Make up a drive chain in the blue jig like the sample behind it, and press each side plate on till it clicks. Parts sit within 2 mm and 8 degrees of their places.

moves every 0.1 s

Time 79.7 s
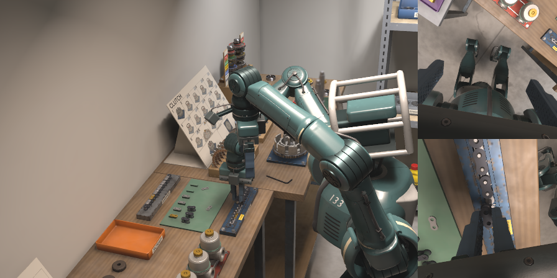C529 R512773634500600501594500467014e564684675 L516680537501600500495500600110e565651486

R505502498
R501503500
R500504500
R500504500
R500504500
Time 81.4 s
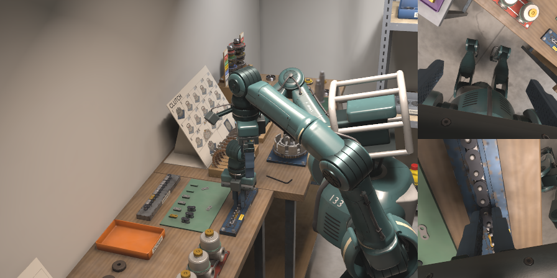C529 R513779633500600501595500467014e562686675 L516680537501600500495500600110e565651486

hold
R500500500500500500510
R500500500500500500506
hold
hold
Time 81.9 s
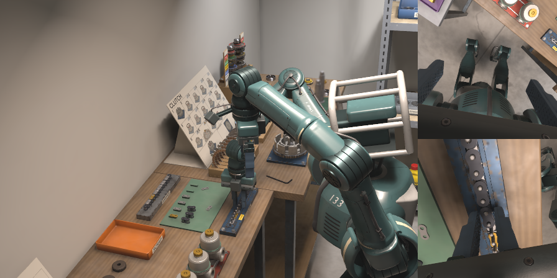C529 R513779633500600501595500467020e562686675 L516680537501600500495500600110e565651486

R500497500
R500492500
R498488500500497500503
R494487501500491500500
R486490501500484500500
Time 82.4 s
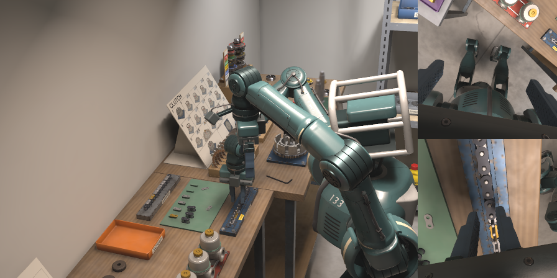C529 R511774633500600501597500476023e563685675 L516680537501600500495500600110e565651486

R478495503500475500500
R471499503500466500500
R466501504500459500500
R463501504500455500500
R460501505500452500500
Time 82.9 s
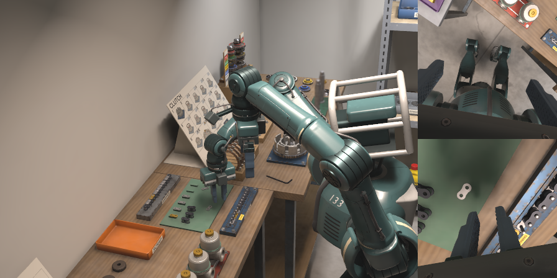C529 R494773634500600501589499545023e553688671 L516680537501600500495500600110e565651486

R460502504500451500500
R461505504500452500500
R465507504500457501500
R469508504500462501500
R476507503500470501500
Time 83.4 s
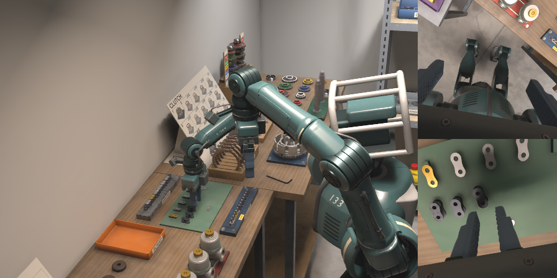C529 R474777636500600500530500595023e539694664 L516680537501600500495500600110e565651486

R483506502500479500500
R490504501500488500500
R496501501500495500500
R500500500
R500500500500500501500
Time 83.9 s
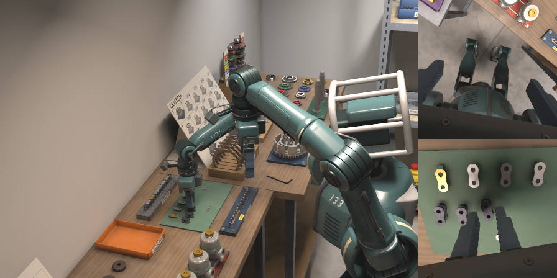C529 R471778636501600500515500599023e535696662 L516680537501600500495500600110e565651486

R500500500
hold
R500501500
R500504500
R500507500
R500509500
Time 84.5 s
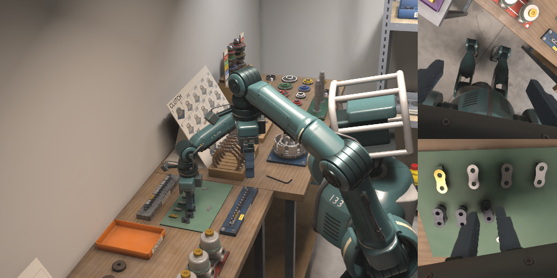C529 R471779636500600500515500599023e535697662 L516680537501600500495500600110e565651486

R500509500
R500508500
R500505500
R500502500
hold
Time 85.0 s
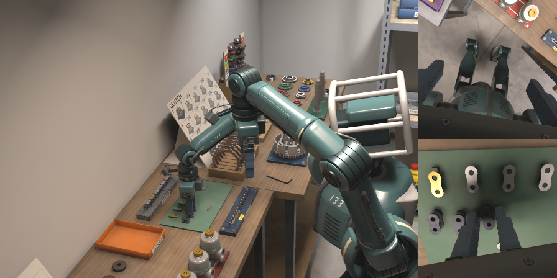C529 R471783636500600500515500599023e534698662 L516680537501600500495500600110e565651486

R500500500500500500477
hold
hold
hold
hold
hold
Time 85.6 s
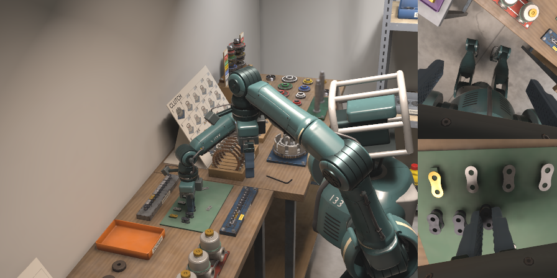C529 R471783636500600500515500599014e534698662 L516680537501600500495500600110e565651486

R500491500
R501483500500501500500
R504479499500505500500
R508481498500512500500
R513488496500521499500
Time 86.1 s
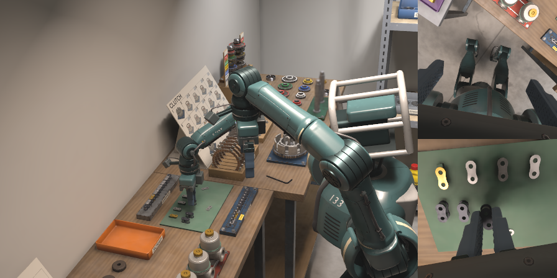C529 R473775636500600500524500597014e537694663 L516680537501600500495500600110e565651486

R519496494500530500500e512493507
R524499493500538500500
R527500493500544500500
R530500492500547499500
R531500491500549500500
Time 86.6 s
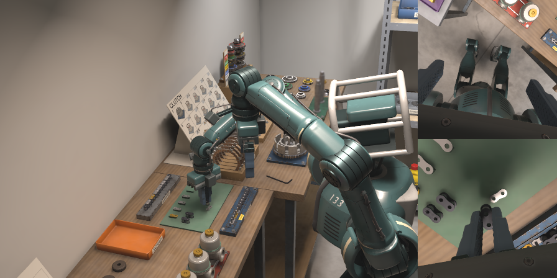C529 R486774633500600501582499557014e545688666 L516680537501600500495500600110e565651486

R530500491500549500500
R528500492500546500500
R525499492500541500500
R521499493499535500500
R516500496499526499500
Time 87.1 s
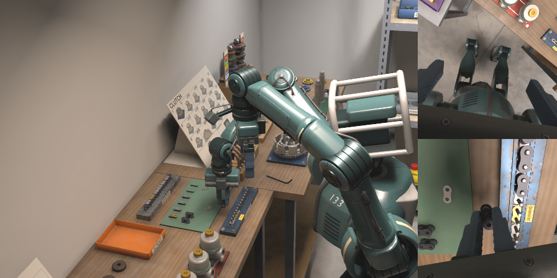C529 R500774629500600501598500481014e552681667 L516680537501600500495500600110e565651486

R510500497500517499500
R505500498
R501500499500502500500
hold
R500500501
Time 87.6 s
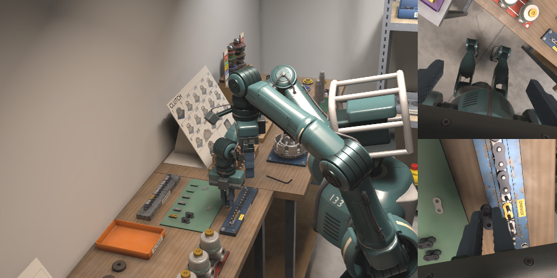C529 R503774628501600501594500466014e554679666 L516680537501600500495500600110e565651486

hold
R503500499500501500500
R507500497
R512500495500501500500
R514500495500502500500
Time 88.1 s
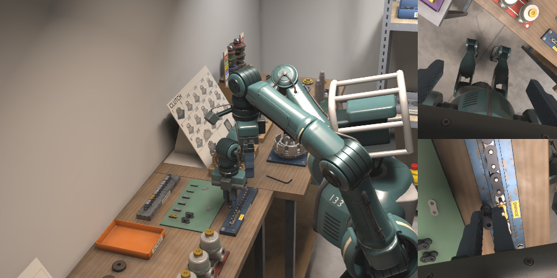C529 R506774627501600501594500465014e555679667 L516680537501600500495500600110e565651486

R512500495500502500500
R509501496500502500500
R505502498
R502503500
R500504500
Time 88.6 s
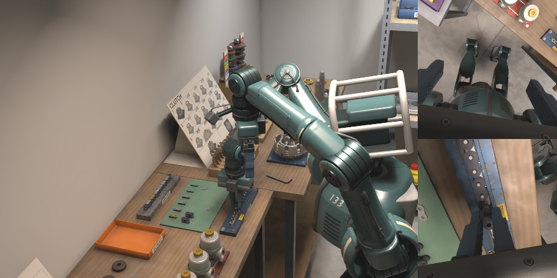C529 R510775626500600501593500462014e557678667 L516680537501600500495500600110e565651486

R500505500
R499504500
hold
R500501500
hold
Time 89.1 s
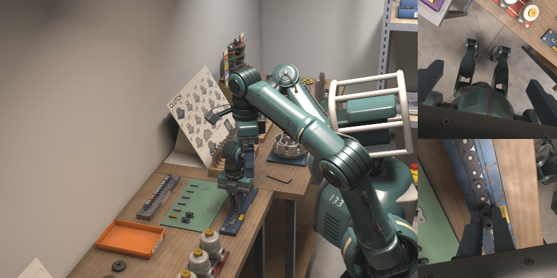C529 R510776626500600501593500462014e555678666 L516680537501600500495500600110e565651486

hold
hold
R500501500
R500503500
R500506500
R500507500
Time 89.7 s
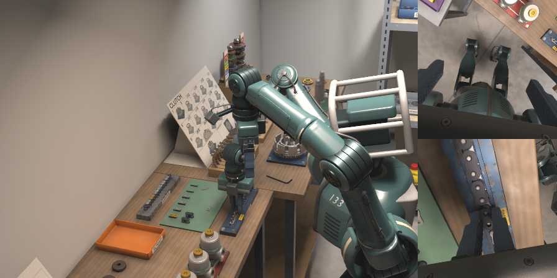C529 R510778626500600501593500462014e555679666 L516680537501600500495500600110e565651486

R500506500
R500505500
hold
hold
hold
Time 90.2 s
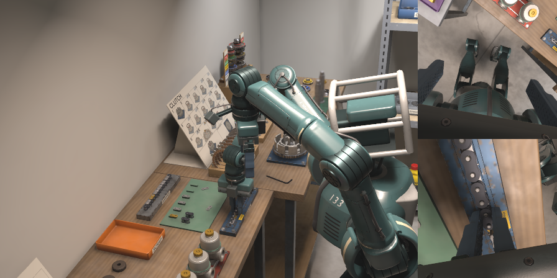C529 R510780626500600501593500462014e553679666 L516680537501600500495500600110e565651486

R500500500500500500510
R500500500500500500506
hold
hold
R500497500
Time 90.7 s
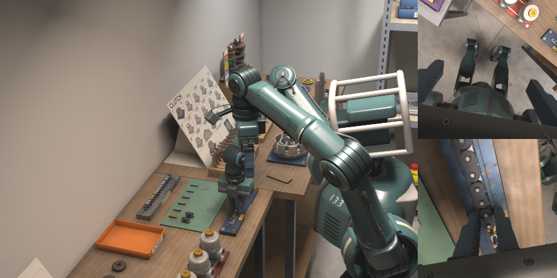C529 R510780626500600501593500462020e553679666 L516680537501600500495500600110e565651486

R500490500
R497486500500496500500
R491485501500490500500
R482488501500481500500
R473495502500470500500
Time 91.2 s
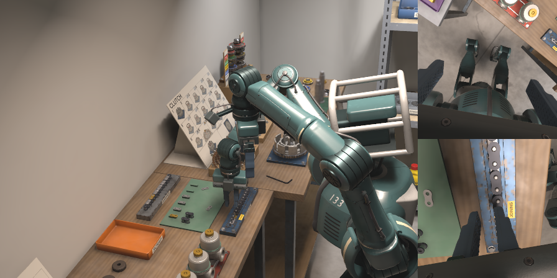C529 R505773626500600501599500483020e555679667 L516680537501600500495500600110e565651486

R465500503500460500500
R459501504500453500500
R457503504500449500500
R456505503500448500500
R457507503500451501500
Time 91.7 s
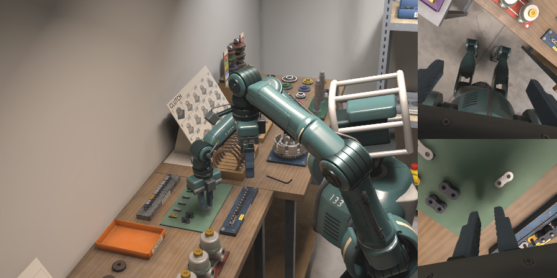C529 R482775627501600500575499566020e541688663 L516680537501600500495500600110e565651486

R462509503500456501500
R470508502500464501500
R479506501500474501500
R488503501500485501500
R495501501500494500500
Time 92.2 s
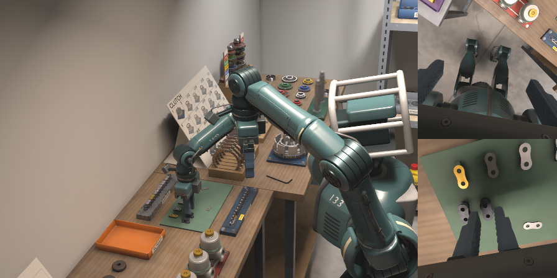C529 R470778627500600500535500594020e532695658 L516680537501600500495500600110e565651486

hold
hold
hold
R500503500
R500505500
R500508500500499500500
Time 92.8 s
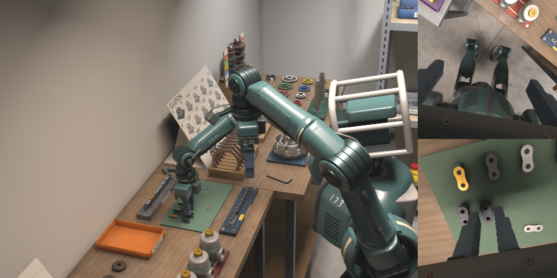C529 R470779627500600500534500594020e532695658 L516680537501600500495500600110e565651486

R500510500
R500509500
R500506500
R500504500
hold
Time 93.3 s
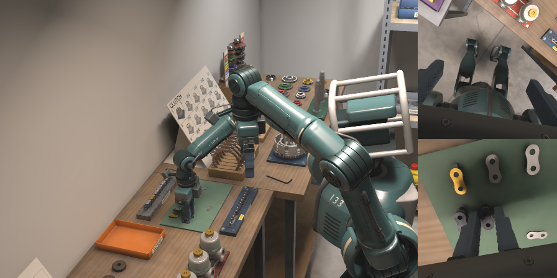C529 R470783627500600500533500594020e531697657 L516680537501600500495500600110e565651486

R500500500
R500499500500500500480
hold
hold
hold
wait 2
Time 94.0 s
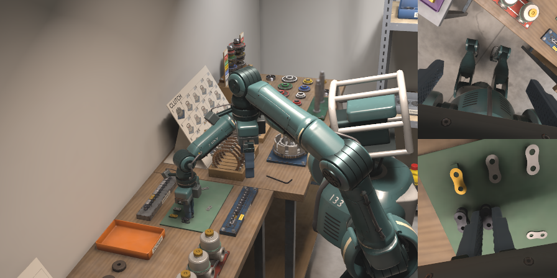C529 R470783627500600500533500594014e531697657 L516680537501600500495500600110e565651486

R500491500
R501483500500501500500
R505479498500506500500
R510481497500514500500
R516488496500525500500
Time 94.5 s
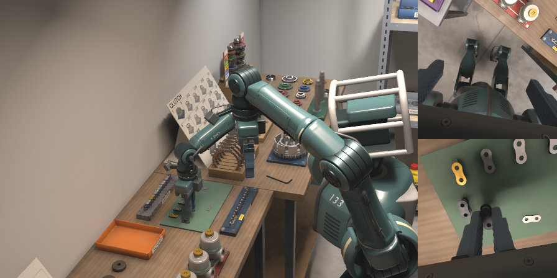C529 R472775627500600500543500590014e534692658 L516680537501600500495500600110e565651486

R523495494500535500500e513489507
R529499493500543500500
R532500492500548500500
R533500491500550499500
R533500491500550499500e515489504
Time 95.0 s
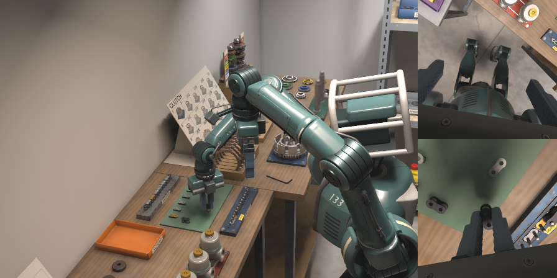C529 R487774623500600501595500532014e542684661 L516680537501600500495500600110e565650486

R531500492500546500500e515494507
R526500494500540500500e513494505
R519500495500530499500
R512500496500520499500
R506500498500510500500
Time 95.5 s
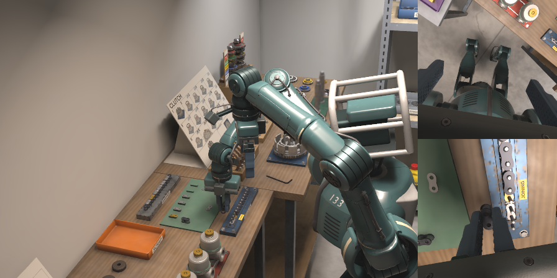C529 R500774621501600501595500468014e548681663 L516680537501600500495500600110e565651486

hold
hold
hold
R504500499
R508500497500499500500
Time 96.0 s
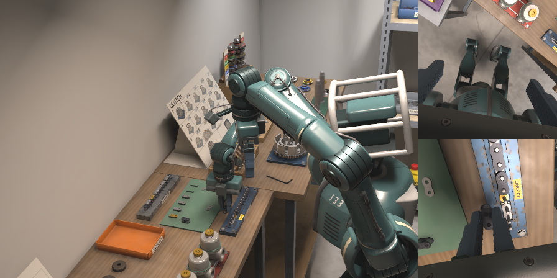C529 R502774620500600501594500466014e548680663 L516680537501600500495500600110e565651486

R511499496
R513499495500499500500
R512501495500498500500
R509501496
R505502498
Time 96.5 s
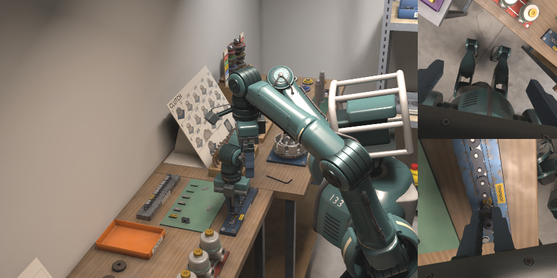C529 R507774618500600501595500468014e550679664 L516680537501600500495500600110e565651486

R502504499
R500505500
R500504500
R500503500
R500502500
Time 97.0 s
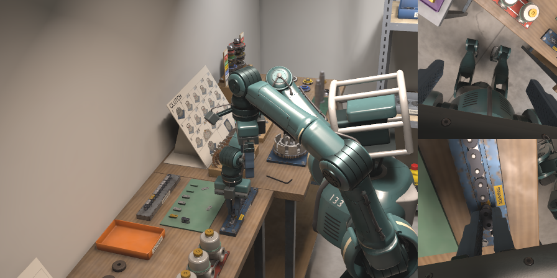C529 R508776618500600501595500468014e549679663 L516680537501600500495500600110e565651486

hold
hold
R500502500
R500504500
R500506500e497505502
R500507500e497508505
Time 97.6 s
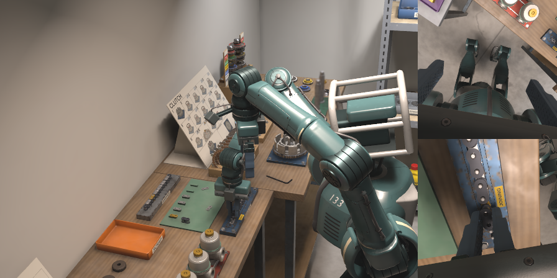C529 R507778618500600501595500468014e548680663 L516680537501600500495500600110e565651486

R500506500e498509505
R500505500e499508505
hold
hold
hold
hold
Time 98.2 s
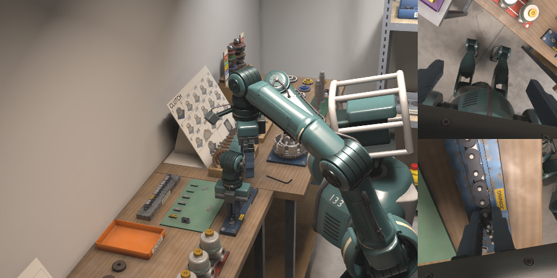C529 R507780618500600501595500468014e548684665 L516680537501600500495500600110e565651486

R500500500500500500510
R500500500500500500506
hold
hold
R500496500
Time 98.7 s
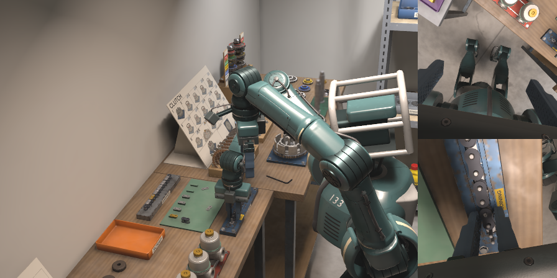C529 R507780618500600501595500468020e548684665 L516680537501600500495500600110e565651486

R500490500
R497486500500497500503
R491485501500491500500
R482489502500482500500
R473495502500472500500
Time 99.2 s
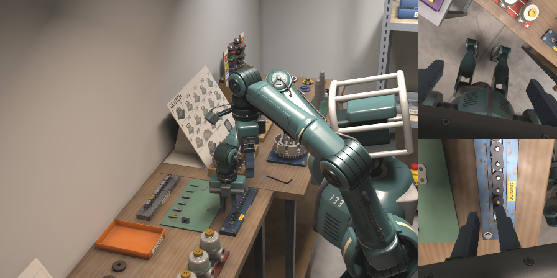C529 R502773618500600501599500488023e549683666 L516680537501600500495500600110e565651486

R465500503500463500500
R458501503500457500500
R455503504500454500500
R455505504500452500500
R458507504500454500500
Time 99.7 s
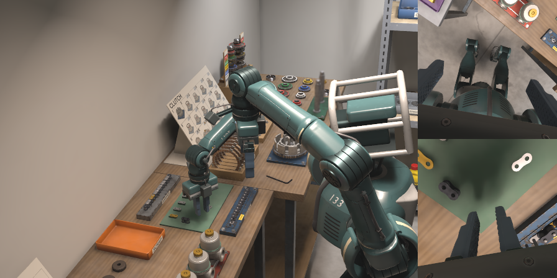C529 R479775619501600500576499564023e537690660 L516680537501600500495500600110e565651486

R462508503500459501500
R469508502500467501500
R478506502500477501500
R488503501500486501500
R495501501
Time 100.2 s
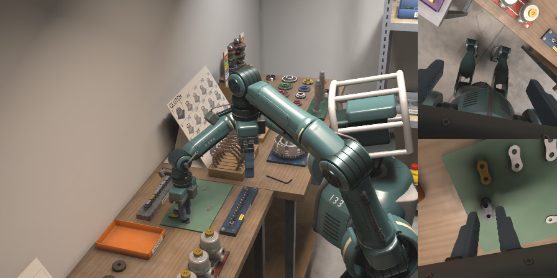C529 R467778620500600500540500592023e528697654 L516680537501600500495500600110e565651486

hold
hold
hold
R500502500
R500505500
R500509500
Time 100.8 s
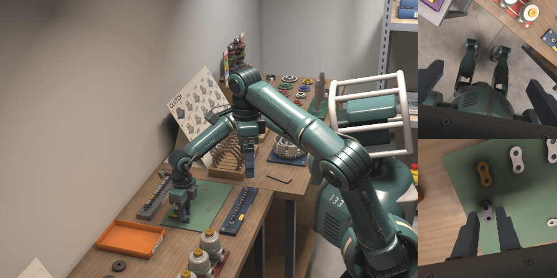C529 R466779620500600500540500592023e528697654 L516680537501600500495500600110e565651486

R500510500
R500509500
R500506500
R500503500
hold
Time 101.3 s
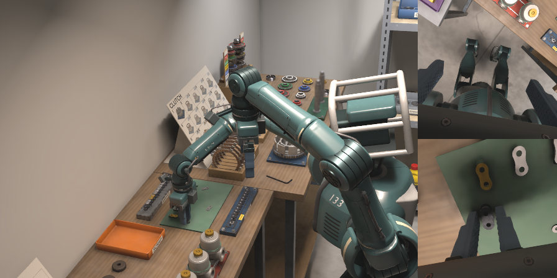C529 R466783620500600500540500592023e527699654 L516680537501600500495500600110e565651486

R500500500500500500477
hold
hold
hold
hold
hold
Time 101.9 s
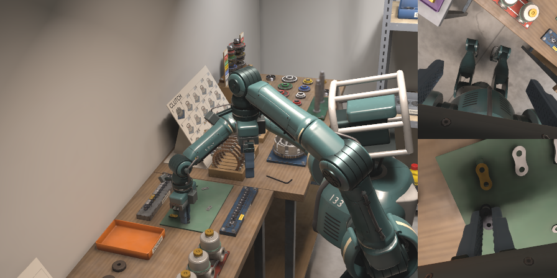C529 R466783620500600500540500592014e527699654 L516680537501600500495500600110e565651486

R500491500
R501483500500501500500e504495503
R504479498500506500500e506493504
R509481497500513499500
R517488495500523499500
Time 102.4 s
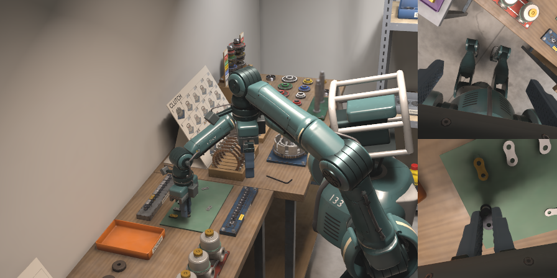C529 R468775619500600500549500587014e530695655 L516680537501600500495500600110e565651486

R524495495500533500500
R530499493500541500500
R533500491500546500500
R534500491500548500500
R533500492500548499500e514486504
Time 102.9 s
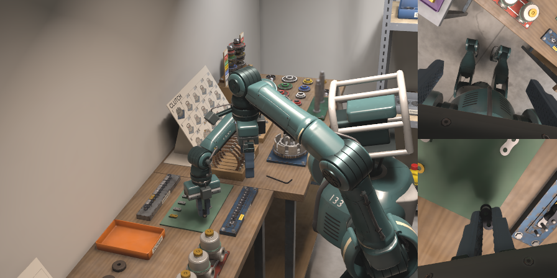C529 R484774616499600501596500530014e537686658 L516680537501600500495500600110e565651486

R531500493500544499500e513493508
R527500493500538500500e511498509
R520500494500528500500
R513500496500519499500
R506500498500510499500
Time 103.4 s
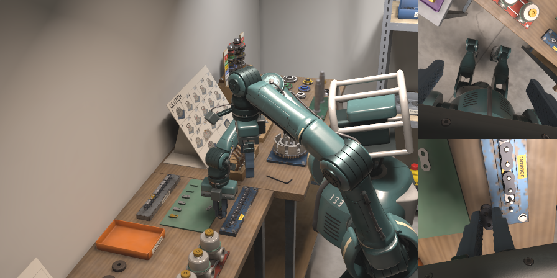C529 R497774613500600501595500469014e542683661 L516680537501600500495500600110e565651486

hold
hold
R504500499
R508500497
R511500496
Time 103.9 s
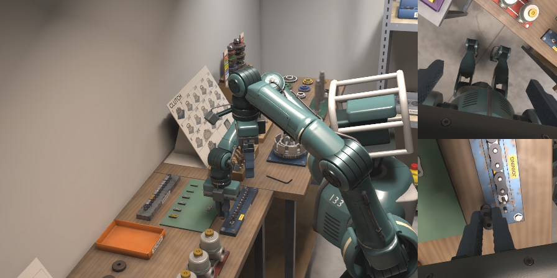C529 R499774613501600501594500466014e543683661 L516680537501600500495500600110e565651486

R513500495500501500500
R512501495
R509501496
R505503498
R502506499
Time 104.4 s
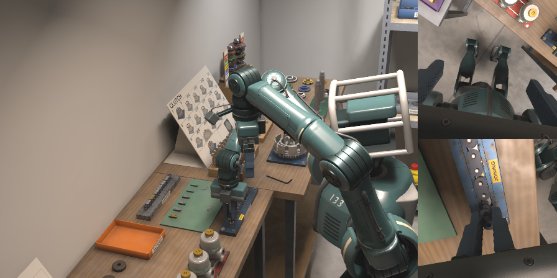C529 R505775611500600501594500465014e544682661 L516680537501600500495500600110e565651486

R500507500
R500506500
R500505500
R500504500
hold
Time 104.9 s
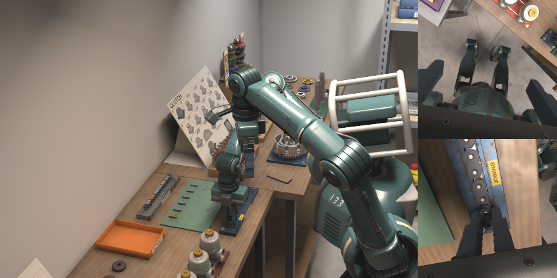C529 R505778611501600501594500465014e543682660 L516680537501600500495500600110e565651486

hold
hold
R500501500
R500502500
R500504500
R500504500
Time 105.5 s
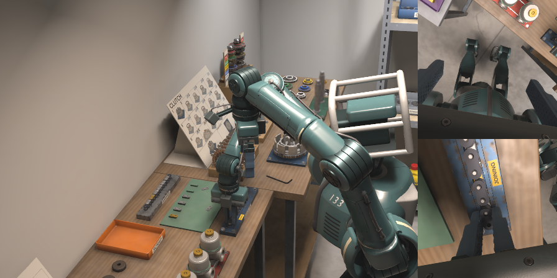C529 R505779611501600501594500465014e542683660 L516680537501600500495500600110e565651486

R500504500
R500503500
hold
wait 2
R500500500500500500510
R500500500500500500506
